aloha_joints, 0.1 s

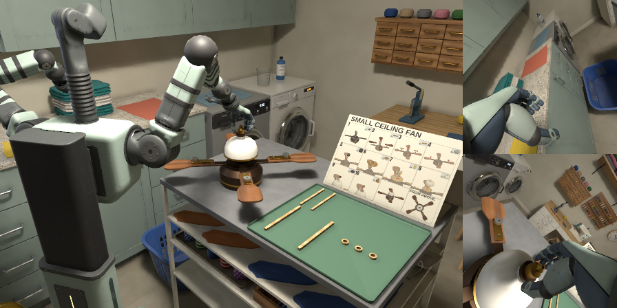R joints 169 23 4 119 40 -8 7, 472 -356 233, 0 0 -100, 81 -58 0, 44, tips 12 11 105, 18 68 105, 3 68 105, -11 68 102. L joints 170 62 44 123 79 -9 -28, 426 331 282, 0 0 -100, -99 -17 0, 48, tips 13 -9 104, 17 -70 106, 4 -70 105, -10 -71 103. Torso joints 726. Base. Camera -764 -667 712, 87 25 -42, 27 -96 -1
[2.966, 1.079, 0.760, 2.143, 1.372, -0.152, -0.495, 0.60, 0.013, -0.009, 0.104, 0.017, -0.070, 0.106, 0.004, -0.070, 0.105, -0.010, -0.071, 0.103, 2.946, 0.408, 0.074, 2.077, 0.705, -0.143, 0.117, 0.55, 0.012, 0.011, 0.105, 0.018, 0.068, 0.105, 0.003, 0.068, 0.105, -0.011, 0.068, 0.102, 0.726, 0.000, 0.000, 0.000]

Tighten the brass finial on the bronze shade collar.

[2.964, 1.079, 0.760, 2.145, 1.371, -0.150, -0.494, 0.60, 0.013, -0.009, 0.104, 0.018, -0.070, 0.105, 0.003, -0.070, 0.106, -0.010, -0.071, 0.103, 2.968, 0.712, 0.224, 2.070, 0.864, -0.075, -0.238, 0.55, 0.012, 0.011, 0.105, 0.018, 0.068, 0.105, 0.003, 0.068, 0.105, -0.011, 0.068, 0.102, 0.727, 0.000, 0.000, 0.000]
